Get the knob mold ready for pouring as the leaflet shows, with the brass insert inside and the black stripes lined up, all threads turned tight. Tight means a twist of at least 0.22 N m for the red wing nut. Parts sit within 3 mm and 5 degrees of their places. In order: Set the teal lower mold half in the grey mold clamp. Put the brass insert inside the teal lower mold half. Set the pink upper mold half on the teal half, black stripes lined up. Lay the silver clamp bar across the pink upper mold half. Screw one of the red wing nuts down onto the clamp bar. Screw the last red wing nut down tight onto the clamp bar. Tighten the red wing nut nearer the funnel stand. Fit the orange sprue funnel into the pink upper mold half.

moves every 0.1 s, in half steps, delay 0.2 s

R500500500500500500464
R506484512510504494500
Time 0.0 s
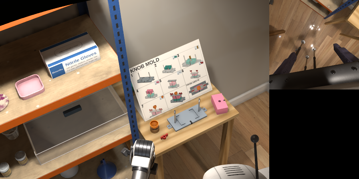C548 R483840434497600506532495595110e472811346

R515460532526508487500
R525436547543518477500
R535422551551530467500
R541414545555544464500
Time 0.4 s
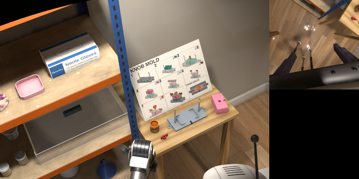C548 R485834439504598518535482592110e470813346

R545410537555554462500
R547412525555560464500
R546416515553564467500
R544420505553568469500
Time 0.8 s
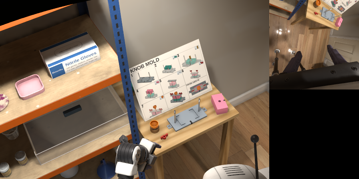C548 R493816447539580546550440563074e463827351

R542424495553568471500
R540432487553568473500
R537436479553568473500
R531440473555568474500
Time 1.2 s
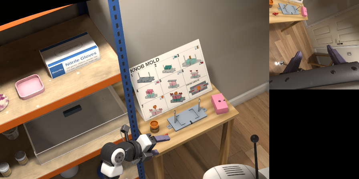C548 R502800447575550544552415509074e455843368

R525444469555566474500
R519450465555566472500
R513456458555566472500
R503462456553564469500
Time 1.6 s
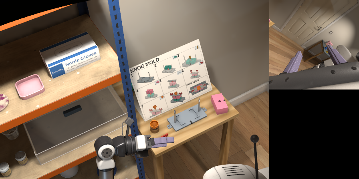C548 R508787441596522516527415455074e452855390

R497466454553564467500
R491472452551564463500
R483478454551564461500
R475486455549564461500
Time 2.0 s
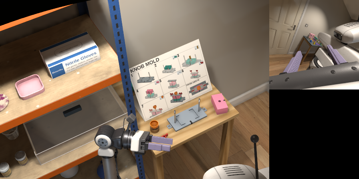C548 R508779431597501474480438424074e456863413

R467494457547564459500
R461504461545564457500
R455512467543566457500
R449522475541568457500
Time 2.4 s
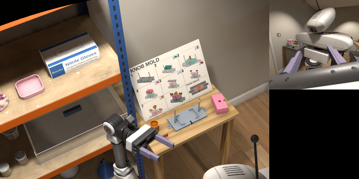C548 R502777422574492433433478429074e467868435

R445530480539568457500e574508576
R440540490539568459500e574504568
R438550500539570459500e580502566
R438560512537572459500e584500562
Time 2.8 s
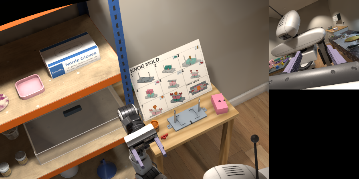C548 R490782417533498405407520468074e482871453

R439568524537572459500e590500559
R443576536537572461500e622490567
R449584547539572461500e656480572
R458592559541570461500e678466565
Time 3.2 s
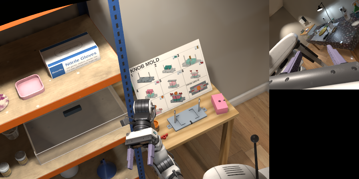C548 R477795421486521403416549523074e499871466

R468600569543570461500e677452547
R478606577545566461500e675438529
R490608584545564461500e662428513
R504608588547558461500e642420498
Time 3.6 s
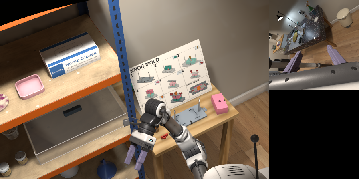C548 R469815434453555430456554572074e532865478

R514606588549554459500e622410487
R520596583547548459500e586414484
R522586575543544463500e565412480
R520570565539536467500e547410479
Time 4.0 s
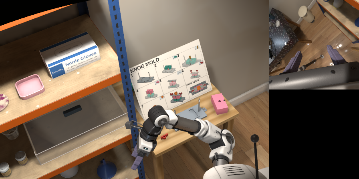C548 R470837452454585474504532595074e562849479

R516554556533530471500
R511534538523520481500
hold
R502502504504502498500
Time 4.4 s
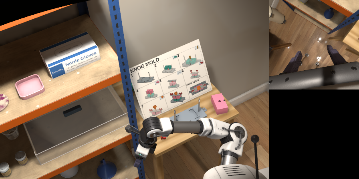C548 R474851465472596506532503595074e572833475

hold
hold
hold
B500498501
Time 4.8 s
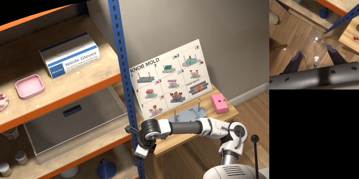C548 R474852467474596510534500594074e571830475

B501496502
B501494503
B501493503
B502491504
R500500498 B502490505
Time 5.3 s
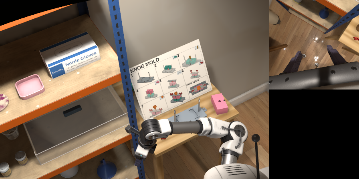C548 R475852467473596509533500594074e572830475

B503488506
B503486506
B503484507
B503482508
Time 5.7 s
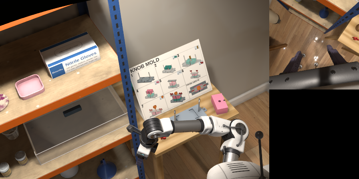C548 R476852468473596509532500595074e573831478

B504480509
B504479510
B504478510
B505476511
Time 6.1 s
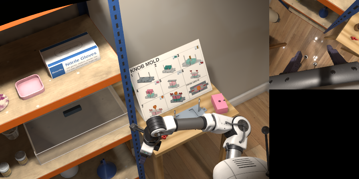C548 R480852469473596509530500596074e577831482

B505474512
B506472513
B506471513
B506470513
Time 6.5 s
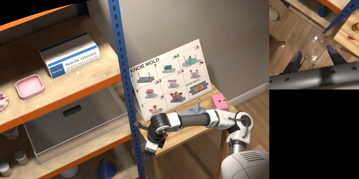C548 R484852472473596508527500596074e580831488

B506469514
B507467515
B507465516
B507464517
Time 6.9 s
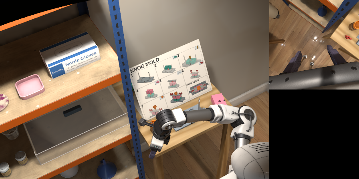C548 R489852476473596507523500597074e585831495

B507463517
B508462517
B508461518
B508460519
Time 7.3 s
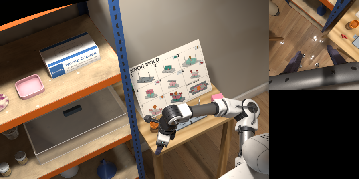C548 R495852480472596505518500598074e590831504

B509459519
B509458519
B509457519
B509456520
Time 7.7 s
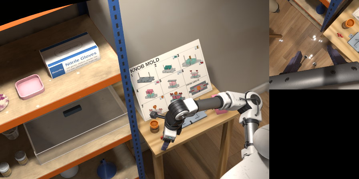C548 R502852485472596504513500599074e595831514

B509456521
B509455521
B510454521
B510453521
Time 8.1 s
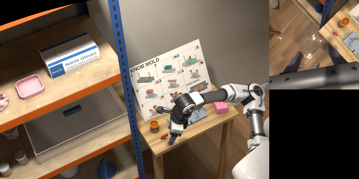C548 R509852492472596502507500600074e600831526

B510453522
B510452522
B510452522
B510452522
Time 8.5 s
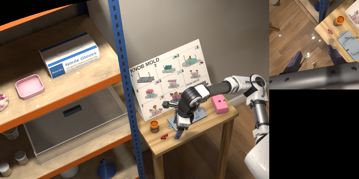C548 R516852499472596500501500600074e605831539

B510452522
B510451523
B510451523
B510451522
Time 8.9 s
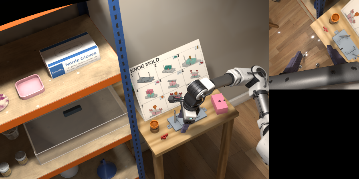C548 R522852507472596499495500600074e609831552

B510451522
B510451522
B511451523
B511451523
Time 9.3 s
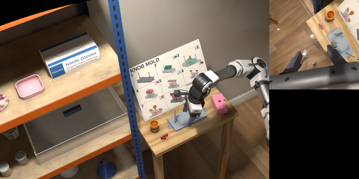C548 R529852515472596497488500599074e612831566

B510451522
B510452522
B510453522
B510453522
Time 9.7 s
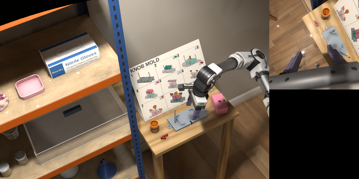C548 R534852524472596495482500598074e614831580

B509453521
B509453521
B509454521
B510455521
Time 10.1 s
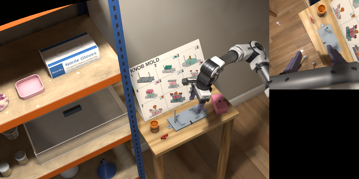C548 R539852533473596493475500597074e615831594

B510457520
B509457520
B508458519
B508458519
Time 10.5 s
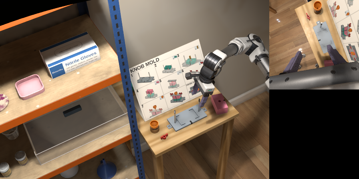C548 R543852541473596492470500595074e616831607

B509460518
B508461518
B508462518
B507463517
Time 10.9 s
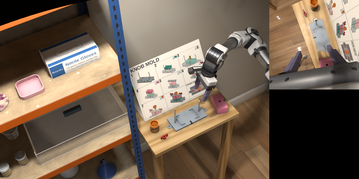C548 R547852550474596490464500593074e615831619

B507464516
B507465516
B507466516
B507468515
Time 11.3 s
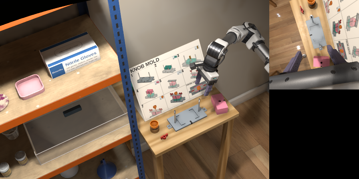C548 R549852557474596489460500592074e615831630

B506470514
B506471513
B505472512
B505474512
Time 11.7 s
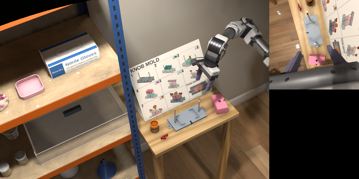C548 R551852564475596488456500590074e613831639

B505476511
B505477511
B504479510
B504480509
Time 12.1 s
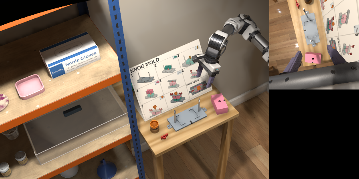C548 R553852569475596487453500588074e612831647

B504482508
B503484507
B503486507
B502487506
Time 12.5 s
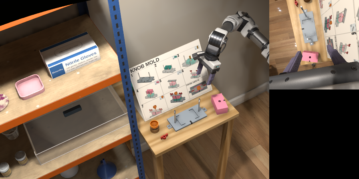C548 R554852573475596486450500587074e611831653

B502488505
B502490504
B502493503
B501495503
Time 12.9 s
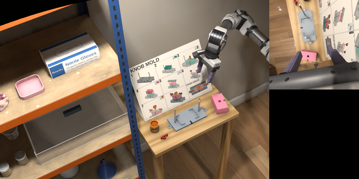C548 R554852576476596486449500586074e610831656

B500496502
hold
hold
hold
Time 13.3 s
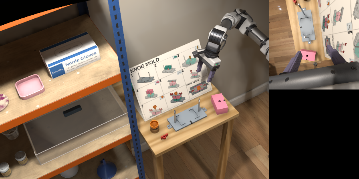C548 R554852577476596486448500586074e610831658

hold
hold
R475498519
R449494539
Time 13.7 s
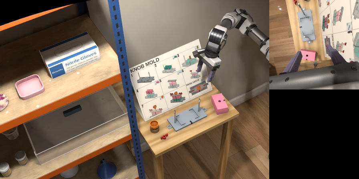C548 R555852577476596486448500586074e610831658

R429476552498500504500
R420452556496500508500
R420434560492502514500
R424428562489502518500
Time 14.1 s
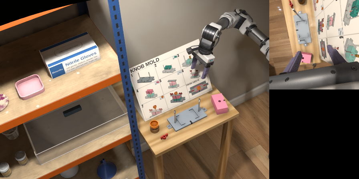C548 R546850584475596485448500585074e610831658

R426430566487504522500
R426434568487504524500
R426444576487502524500
R424456580487502526500
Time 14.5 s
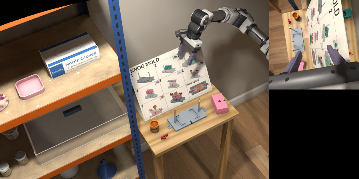C548 R530836597465591479449500586074e610829658

R422478584485504526500e500536506
R420500584485504528500
R420530576485504528500
R424554564485504528500
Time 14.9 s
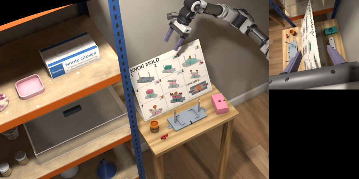C548 R514826613449581471451500587074e610832659

R431578548487504526500
R437592534489502524500
R443600518489502522500
R448602511489502520500
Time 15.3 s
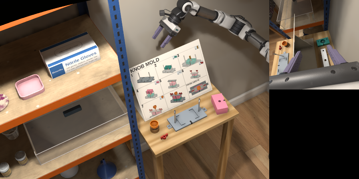C548 R498836627435567465453500588074e610847660

R450598507492502514500
R452588505496502510500
R460562507498502506500
R472536511
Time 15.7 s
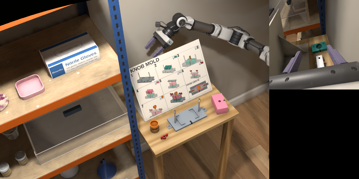C548 R487856630426555461453500589074e611865658

R486514508
R496504502
hold
hold
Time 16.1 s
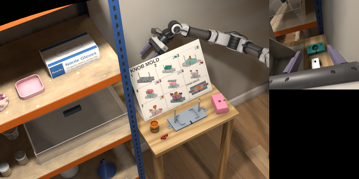C548 R481865632424553461454500589074e608869655

hold
R492518486500498498500
R483540470
R473562459502496498500
R465570461502494496518
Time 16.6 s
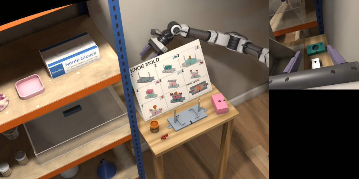C548 R480868630425553461453500589074e608870655

R459572475502492496500
R456564489502494498536
R464548499500496498500
R474532501
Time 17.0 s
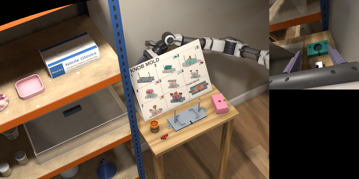C548 R472882624428556458450500586074e602873649

R486516502
hold
hold
hold
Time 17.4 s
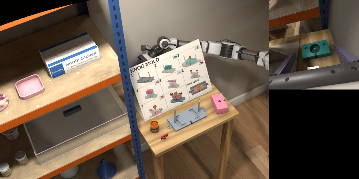C548 R467888624429556457449501586110e597873645

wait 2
R486524492502500502500
R474546483
R469556479
R472546485
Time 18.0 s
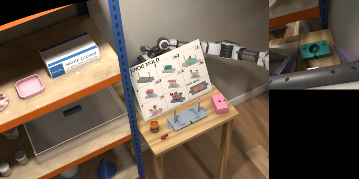C548 R466891623429556458449499586110e597874644

R484526490
hold
hold
R500500502500500500478
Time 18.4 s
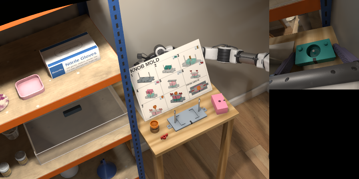C548 R461899620429556458448499586110e592876638

hold
R500500500
hold
hold
hold
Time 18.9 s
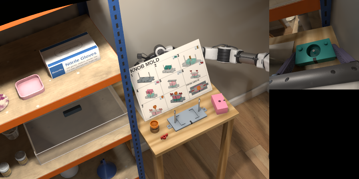C548 R461899620429556458448499586100e592876638

R504476502
R508452504
R524422513e515482524
R540408517
R549400521
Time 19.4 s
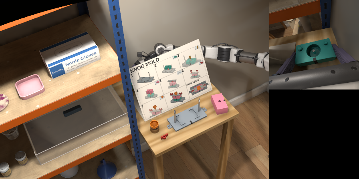C548 R462894620429556458449499586100e593874640

R555400522
R559400520
R559400520500500500500
R560400518500506500500
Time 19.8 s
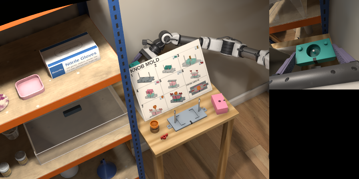C548 R471875624429556458449499586100e599870648

R562402516500514500500
R562402512500520500500
R562402508500524500500
R562404502500526500500e535456527
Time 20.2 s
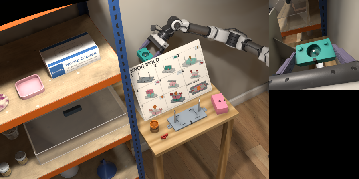C548 R484855628427556462453499588100e607862656

R564406494500528500500e533454523
R566410484500530500500
R567414472500532500500
R565428454500532500500
